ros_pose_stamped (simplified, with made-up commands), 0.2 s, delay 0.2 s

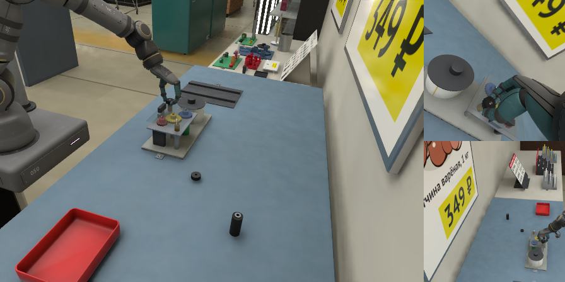R 410 302 118, 0 0 -100, 99 -16 0, 20, tips 13 22 105, 17 56 106, 3 53 105. Base. Camera 759 -486 528, -20 81 -55, 95 29 9
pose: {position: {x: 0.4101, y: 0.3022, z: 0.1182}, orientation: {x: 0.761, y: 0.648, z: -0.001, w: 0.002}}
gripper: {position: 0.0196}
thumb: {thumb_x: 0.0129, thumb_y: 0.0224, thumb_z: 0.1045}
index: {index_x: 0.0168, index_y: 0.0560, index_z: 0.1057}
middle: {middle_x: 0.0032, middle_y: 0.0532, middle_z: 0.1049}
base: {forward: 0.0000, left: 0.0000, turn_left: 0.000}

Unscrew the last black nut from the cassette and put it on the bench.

pose: {position: {x: 0.4101, y: 0.3029, z: 0.1184}, orientation: {x: 0.460, y: 0.888, z: -0.002, w: 0.000}}
gripper: {position: 0.0045}
thumb: {thumb_x: 0.0159, thumb_y: 0.0489, thumb_z: 0.0945}
index: {index_x: 0.0169, index_y: 0.0364, index_z: 0.0987}
middle: {middle_x: 0.0034, middle_y: 0.0452, middle_z: 0.1019}
base: {forward: -0.0001, left: 0.0001, turn_left: 0.000}
